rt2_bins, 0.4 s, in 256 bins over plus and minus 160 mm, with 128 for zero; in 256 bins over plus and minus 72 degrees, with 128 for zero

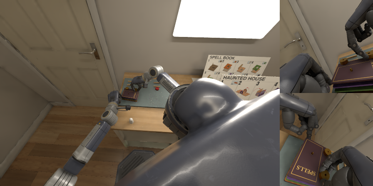R 464 -342 70, 5 5 -100, 89 45 7, 11, tips 11 34 124, 25 57 125, 5 62 126, -9 40 58, -22 40 53. L 506 -219 54, 38 -49 -79, -75 34 -57, 0, tips 21 -44 80, 18 -47 124, 6 -44 75, -10 -40 66, -22 -39 60. Base. Head -41 52. Camera 89 -51 628, 46 -41 -79, -66 -75 0

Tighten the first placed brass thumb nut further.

0 128 128 128 128 128 128 207 126 123 128 128 134 128 128 133 128 128 128 129 128 128 129 128 128 128 128 128 128 254 128 128 128 128 128 128 128 128 128 128 128 128 128 128 128 128 128 128 128 128
